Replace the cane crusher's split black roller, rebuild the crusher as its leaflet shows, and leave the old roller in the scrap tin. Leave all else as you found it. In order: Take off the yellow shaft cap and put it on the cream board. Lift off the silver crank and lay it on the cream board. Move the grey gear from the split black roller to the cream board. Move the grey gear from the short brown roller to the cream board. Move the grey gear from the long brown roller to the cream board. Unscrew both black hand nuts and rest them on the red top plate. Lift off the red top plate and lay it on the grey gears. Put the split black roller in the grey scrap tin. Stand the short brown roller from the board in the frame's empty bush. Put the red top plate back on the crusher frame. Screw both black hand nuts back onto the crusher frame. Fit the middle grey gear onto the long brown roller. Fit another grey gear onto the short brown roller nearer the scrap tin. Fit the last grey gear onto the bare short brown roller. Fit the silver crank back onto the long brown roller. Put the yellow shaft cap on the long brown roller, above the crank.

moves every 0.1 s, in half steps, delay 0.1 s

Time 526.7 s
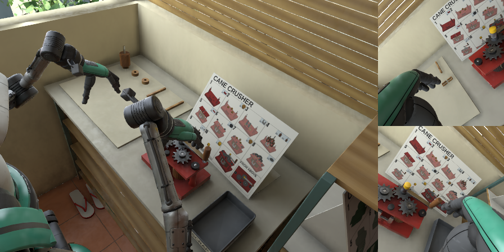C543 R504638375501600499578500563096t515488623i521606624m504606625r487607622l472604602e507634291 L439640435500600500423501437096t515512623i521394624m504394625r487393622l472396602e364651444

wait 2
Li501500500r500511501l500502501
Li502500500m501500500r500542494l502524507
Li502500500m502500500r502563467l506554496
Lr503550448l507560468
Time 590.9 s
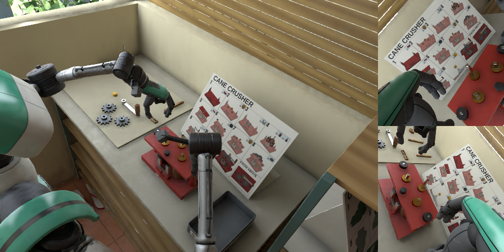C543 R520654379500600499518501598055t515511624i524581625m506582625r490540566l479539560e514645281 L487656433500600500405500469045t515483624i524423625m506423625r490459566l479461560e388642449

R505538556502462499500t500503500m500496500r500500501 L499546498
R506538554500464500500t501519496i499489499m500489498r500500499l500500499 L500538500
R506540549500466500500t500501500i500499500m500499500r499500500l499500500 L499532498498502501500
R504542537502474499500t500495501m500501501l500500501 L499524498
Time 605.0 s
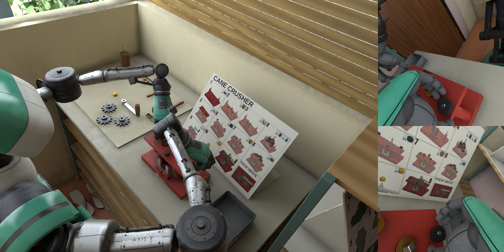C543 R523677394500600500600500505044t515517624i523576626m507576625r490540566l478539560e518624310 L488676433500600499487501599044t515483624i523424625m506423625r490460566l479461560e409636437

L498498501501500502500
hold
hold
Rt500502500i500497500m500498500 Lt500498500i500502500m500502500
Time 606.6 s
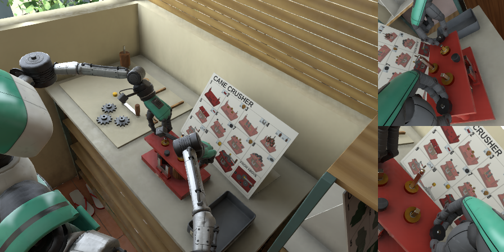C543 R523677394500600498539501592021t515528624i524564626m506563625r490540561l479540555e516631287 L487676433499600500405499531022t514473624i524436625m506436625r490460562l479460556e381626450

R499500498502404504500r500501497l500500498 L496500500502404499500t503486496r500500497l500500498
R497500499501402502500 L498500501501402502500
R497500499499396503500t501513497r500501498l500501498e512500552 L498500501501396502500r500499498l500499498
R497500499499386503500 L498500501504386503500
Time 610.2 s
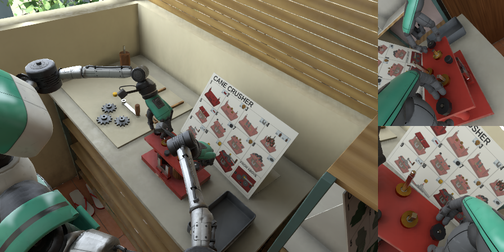C543 R522677394498600500576501565044t515517625i523577625m506577625r490540566l478540560e517628293 L487676433499600501429499570044t515483624i523424626m506424625r490460566l479461560e390638448

R500500500498600496500i500499500 L501498497498598501500
R500498500496556497500 L501496497500556500500
R499500498497518499500
L497498499
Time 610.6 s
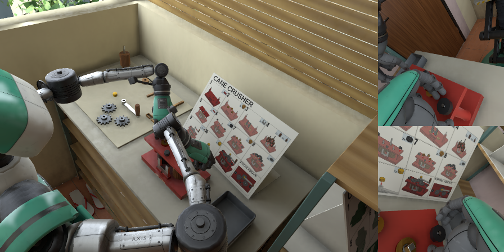C543 R523677394500600500600500504044t515517625i523576625m506577625r490540566l478540560e518623310 L488676433500600499487501599044t515483624i523424626m506424625r490460566l479461560e409637437

hold
Rt500503500i500498500m500498500 Lt500498500i500503500m500502500
Rt500508500i500493500m500492500 Lt500492500i500508500m500508500
R500498500500498500500t499512500i500489500m500488500 L500500500501498502500t500488500i500512500m500512500
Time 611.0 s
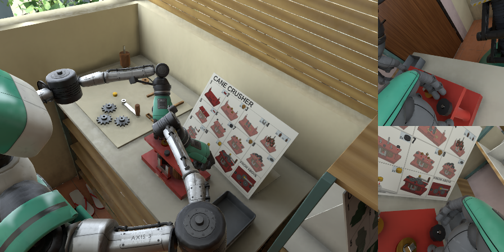C543 R523677394500600500600500505041t516519625i523575625m506575625r490540566l478540560e517623310 L487676433500600500487500599041t515482624i523425626m506425625r490460566l479461560e409637437

R498498501500494500500t499512500i500489500m500488500 L500500500500494500500t500489500i500513500m500512500
R498496501500492500500t500501499i500501500m500500499 L500500500500490500500t500491500i500506500m500505500
R500498500500484500500t500504498i500502500m500502499r500500499l501500499 L500500500500484500500t501500500m500502500
R500498500500472500500t501509497i499499499m500499498r500500497l501500497 L498500501500472500500t501495498i499504498m500502498r500500499l500500499
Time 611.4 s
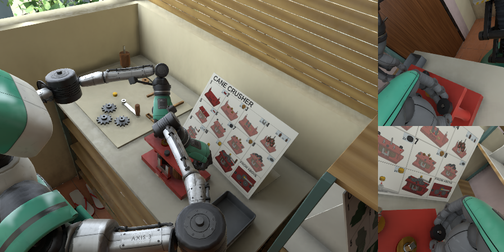C543 R522677394500600500600500509026t515526625i524567625m506567625r490540566l478540560e518624309 L488676433500600500482500598023t514473625i524435626m506436626r490460566l479461560e407637438

R500498500501440502500t501513497i499496499m500496499 L498500501500440500500t502490497i499507498m500505498r500500497l500500497e433500545
R500498500501406502500m500496499r500500497l501500497 L496500502501406502500t502485496i499508498m500506498l501500497
R501496497500386500500t500513497i500495499m500495499r500500497e493522402 L496500502502388499500t503486496i499508498r500500497
R501498497502384499500l500500498 L497500499502384499500i499510497m500507497r500500497l501499498
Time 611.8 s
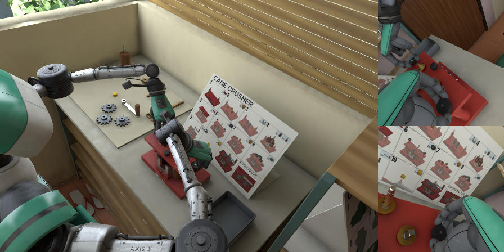C543 R522677394499600499584501554022t517528624i523566625m506566624r490540562l479540556e517627295 L487676433499600500439499579021t513472624i524435626m506436625r490460563l479461557e391637448

R502498499503390501500m500494499r500500497l500500498 L497500499499388498500l501500498e425456524
R502498499503396501500t499512497m500494498l500500498 L497500499499394498500r500500497l500500498
R500498500501398502500r500501497l500501498 L497500499500400500500t504486497r500500497l500500498
R501498502501398502500l500501498 L497500499503400501500
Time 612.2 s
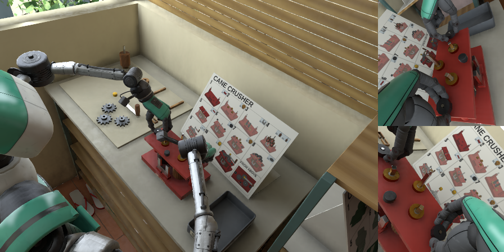C543 R522677394500600499533501594022t517529624i523565625m506566625r490540559l479540554e516630287 L487676433499600500403499524020t513472624i525436626m506437625r490460561l479461555e381630451

R501498502502398504500e507502530 L497500499503398501500m499506498r500499498l500499498e515466490
R501498502502392504500t498513496r500501499l500501498 L497500499503392501500
R499498503501384502500 L499500498503384501500
R499500503501378502500 L500500500503380501500t505487496i497510497r499499499l500499499
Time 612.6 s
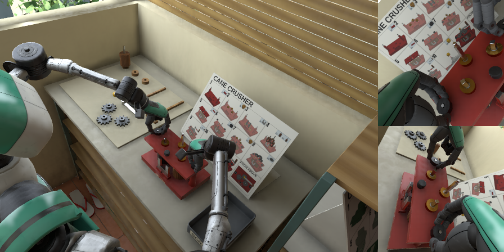C543 R522676394500600499454501589022t517529624i523565625m506566624r490541557l478541551e518632296 L487676433500600499416499446020t514472624i525436626m506437625r490459558l479459552e387621447

R497500504502378504500r500501499e507502610 L502498499504378503500e594482452
R497498504500378504500 L502498499504378503500e598486441
R497498504499378503500 L502498499504378503500t504485496r500499499l500499499e599492431
R496498505501378502500 L502496499505380502500
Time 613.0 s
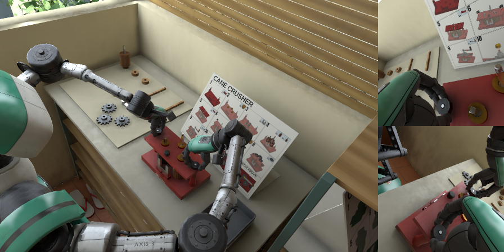C543 R523676394500600500403500525021t516528624i523565625m506565624r490542556l478542551e518632318 L487676433500600499484499401021t515473624i523436625m505438625r490459557l478459552e405619437

R495498503501386502500 L502496499505386502500e585520430
R495498503498424501500 L502496499503424501500
hold
hold
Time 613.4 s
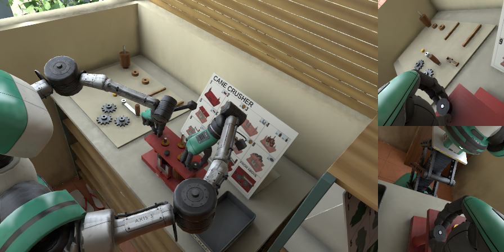C543 R523676394499600501407500464021t517528624i523564625m506565624r490542556l478542551e515632331 L487676432500600500544500410020t514473624i523436625m505437625r490458556l478458551e415622428

hold
Rt499507498i500499499m500498499 Lt503493498i500504499m500502499e502490495
R495500503500504500500t501500500i500501500m500499500 L500496500500506500500t500501500i500501500m500501500
R495500503500518500500t500499500m500501500 L501496502500518500500i500499500m500499500e489474501
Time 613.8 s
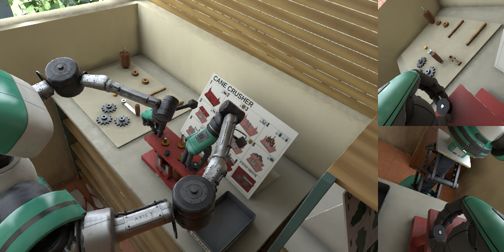C543 R523676394500600500407500462022t517528624i524565625m506565624r490542556l478542551e515632332 L487676432500600499546500411021t514473624i524436626m505437625r490458556l478458551e416621428

R496500502500536500500t499499500i500502500m500502500 L501498502500534500500t500501500i499499500m500498500
R497500499500568500500t499499500i500502500m500503500 L501498502500568500500t500502500i500498500m500498500
R499500498500598500500t499498500i500503500m500503500e522500414 L498500501498598501500t500502500i500497500m500497500
R499498498500616500500t499492500i500508501m500508501r500500503l500499503 L498500501497616499500t501508500i500491500m500490500r500500503l501502502
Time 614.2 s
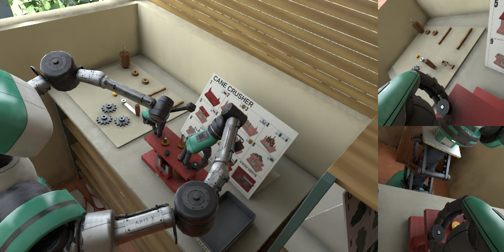C543 R522676394500600500401500486027t517525624i524567624m506567624r490542556l478542551e516633327 L487676433499600500522500403026t513475624i523434626m505435625r490458556l478458551e411617431

R499496498500620500500i500508501m500508501r500499504 L497500499497620499500t501510500i500491500m501489500r500501504l500501502
R499498498502620499500t499495500r500497504l501498506e502498381 L497500499497620499500t501507500m501492500r500503505l500501504
R500498500502620499500t499498500r500499505l501499503 L497500499497620499500t501501500r500501506l500501503
R499498498502616499500i500501500r500500504 L497500499496616497500l501502504e416530543
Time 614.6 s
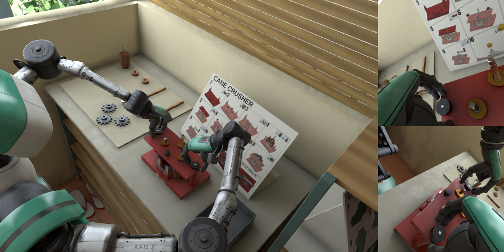C543 R522676394500600499422501563042t516518624i524575626m506575625r490541560l478540554e519632304 L487676433499600500444499417045t514484624i523425626m506424625r490460560l478459553e394617443

R499498498502612499500r500501503l500500502 L498498501496612497500r500499503l501502503
R500496500504608498500r500500502 L500500500496606497500r500500502l501501503
R500498500504604498500r500500502 L501500502496602497500
R500498500502600499500l500500502e495486487 L502500504496600497500
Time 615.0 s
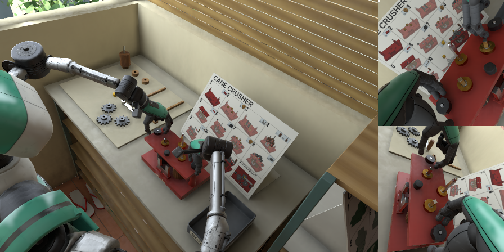C543 R522676394500600499489501599044t515517624i524576626m506576625r490540564l478539558e516631289 L487676433499600500402499481044t515483624i523424626m506423625r490460565l479461558e381623450

R500500500499600498500 L502500504497600499500l500500501e522540499
R501498502499600498500 L502500499497602499500
R501498502501608497500 L504498498497608499500
R500500500499616498500 L502502499497614499500e590530465
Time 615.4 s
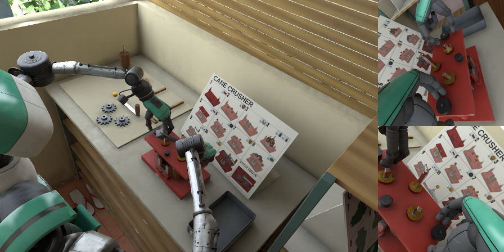C543 R522676394499600499556501583044t515517624i524576626m506576625r490540566l478539559e516628289 L487675433499600501412499548044t515483624i523424626m506423625r490460566l479461559e384632450

R501500502498620496500 L502500499497620499500
R503498501498612496500e502468606 L502496499497614499500
R500498500498574496500 L500500496498574501500
L501498497501530502500
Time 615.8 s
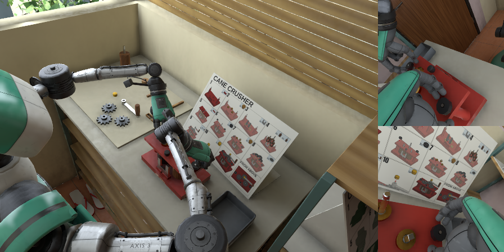C543 R522677394499600501598501518044t515517624i524576626m506576625r490540566l478539559e517623306 L487676433500600499474501596044t515483624i523424626m506423625r490460566l479461559e404637441

R499496498497506499500
hold
hold
hold
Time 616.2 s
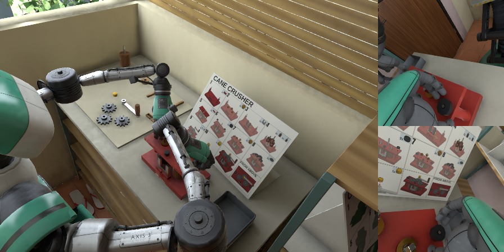C543 R522676394500600500600500504044t515517624i524576626m506576625r490540566l478539559e517622310 L487675433500600500487500599044t515483624i523424626m506423625r490460566l479461559e409636437

hold
R500502500 L501500502
hold
hold
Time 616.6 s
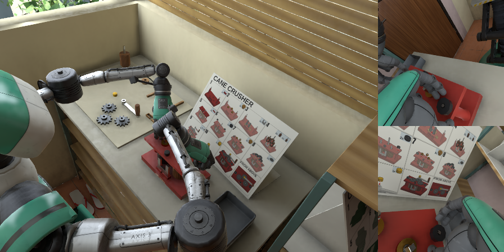C543 R523677394500600500600500504044t515517624i524576626m506576625r490540566l478539559e517622311 L488676433499600500487500599044t515483624i523424626m506423625r490460566l479461559e409636437

hold
Rt500506500i500494500m500494500 Lt500494500i500507500m500505500
R500498500500498500500t500511500i500488500m500489500 L497500499500498500500t500489500i500512500m500511500
R500498500500494500500t500512500i500487500m500488500 L497500499500496500500t500488500i500513499m500512500
R500498500500490500500t500511500i500494500m500495500 L497500499500490500500t500489500i500507499m500511500
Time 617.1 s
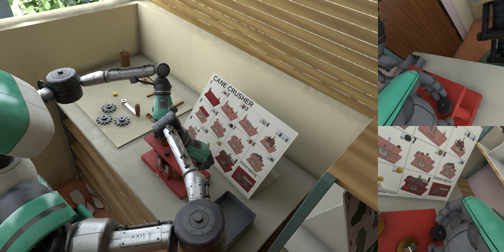C543 R523677394500600500600500505028t515525624i524568626m506568625r490540566l478539559e517622310 L488676433499600500486500599029t515475624i524432626m506431625r490460566l479461559e409636438

R500498500500482500500t500499500i500495500m500498500 L497498499500482500500t499500500i500501499m500505500e476496515
R500498500500470500500t500504499i499497499m500497499 L498500501500470500500t501497499i499504499m500501499
R499498498500438500500t500510497i499495498m500494498r500500497l501500498 L496500502500436500500t502492497i499507498m500503497r500500498l500499498
R499500498501404502500t500516495i499494497m500494497 L496502502502402499500t503486496i499509498m500506497r500500497l501500497e400496558
